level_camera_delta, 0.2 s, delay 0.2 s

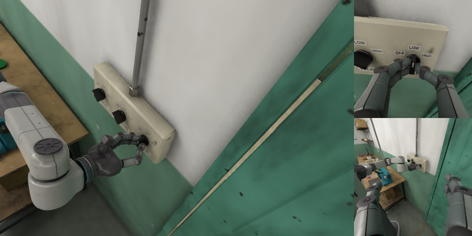R -10 304 -204, -8 24 97, 100 -3 9, 126, tips 0 -75 146, 12 74 147, -12 74 147. L 18 522 336, 69 24 68, 71 -4 -70, 4, tips 0 10 144, 12 -10 146, -12 -12 147. Camera 1798, 19 74 65, 97 -24 0

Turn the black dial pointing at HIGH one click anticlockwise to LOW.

R500500500500500500500 L498500501500500501496t500472482i500523488m500526486
